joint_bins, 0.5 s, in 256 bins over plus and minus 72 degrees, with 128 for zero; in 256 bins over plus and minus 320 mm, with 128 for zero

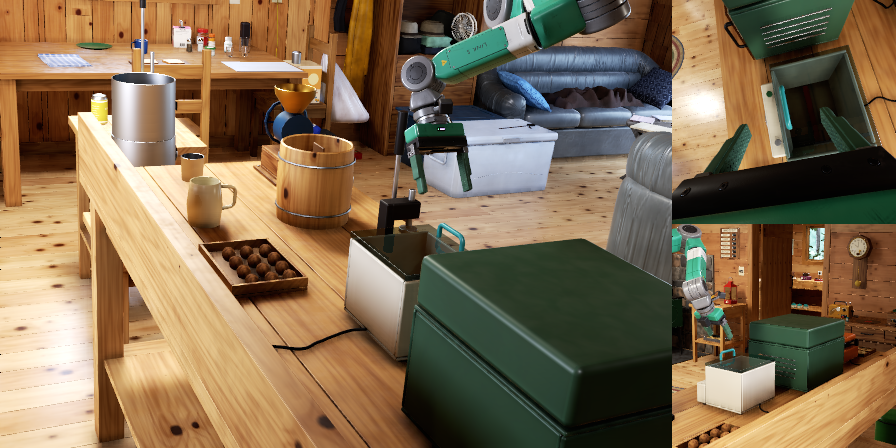R joints 41 101 120 128 123 86 -144, 71 -415 283, 47 -30 -83, -52 -85 1, 91. Torso joints 405. Base. Camera 709 -1831 751, -49 80 -34, 83 55 8

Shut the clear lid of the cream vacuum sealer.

126 135 118 133 118 131 130 254 128 128 128 128
